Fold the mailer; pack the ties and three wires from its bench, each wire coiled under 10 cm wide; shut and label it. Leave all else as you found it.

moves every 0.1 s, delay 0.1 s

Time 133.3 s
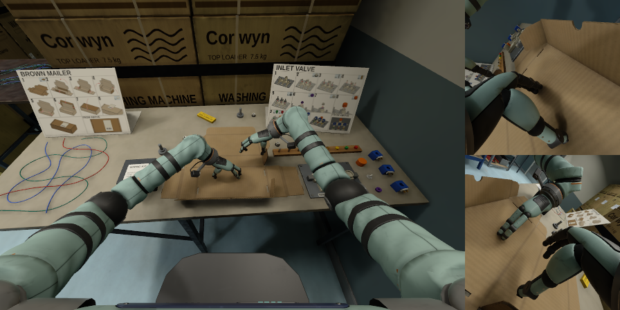C550 R518628361479598500402479497074t513493604i516587604m503572605e568594296 L492645342502600501400502498080t514506602i518411604m503410605e420599289 E500549

Rm500509499
Rt499499500
hold
Rt500504501m500499500
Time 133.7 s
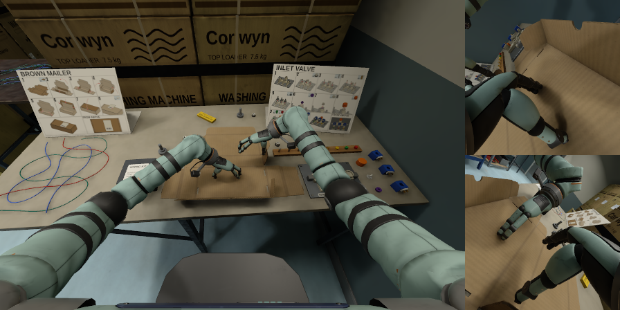C550 R518628361479598500402479497081t513489603i518589604m503589605e568594296 L492645342502600501400502499080t514506602i518411604m503410605e420599289 E500549

Rt500501500i500499500 L499500498
Rt500508503i500494502m500495501 L500485498
R496493494500500498500t500506502i500495502m500497501 L501467499t499502501m501502501
R489485482500500495500t500502501i500499500m500499500e501508493 L500453498t499503501m500499499
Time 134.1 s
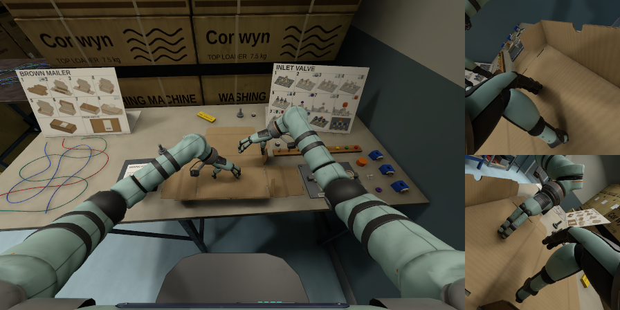C551 R518628361479598499402479498081t513492604i518587605m503588605e568594295 L491642341501600500400501498080t514506602i518411604m503411607e419598289 E500549

R482487471501500493500t500495499i500503499m500503500 L487454497t499503501
R476498464501500492500t500493498i500505498m500504499 L469462497t499501501
R476512465500500492500 L461475489500500495500t499491501i500506501m500505499e466496486
R479524471499499492500 L463488477500499488500t500492501i500511501m500511499e463511467
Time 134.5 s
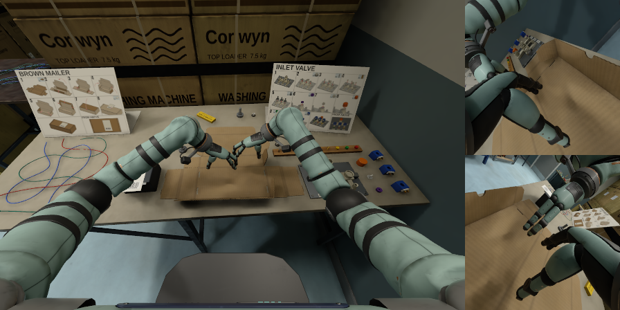C551 R511625350489599501401489498081t513492604i518585605m503588605e568600290 L485624340500600501400500498080t513510604i518411604m503411606e410590292 E500549

R486533480499499493500 L466496469500498485500t500489501i500512501m500511500e464518456
R494539490500500496500 L467498467500498483500i500504500m500505500
R499537497500500498500e498505495 L468499466500499483500t499500500i500503500m500504500
R501526499e501500500 L469498466500499483500t500503499m500503500
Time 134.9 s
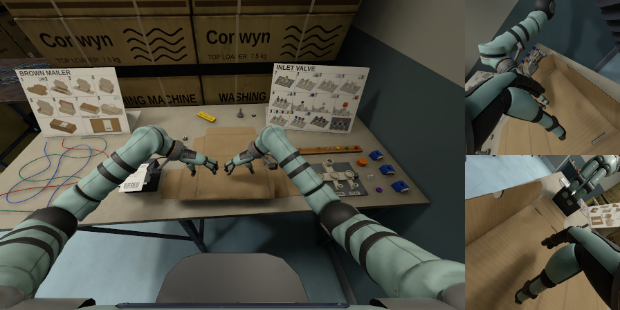C551 R505639342499600500400499497081t513489603i518585605m503590605e566606284 L471621329521598502402521496064t513499606i518423606m503421605e395596274 E500549

R502514499 L469498467500498483500t500504498
Ri500504499m500500502 L469499467500498483500t500499499
R501509499i500505498 L474509472500499486500t500497500
Rm501498502 L481524479500500490500i500502500m500501500
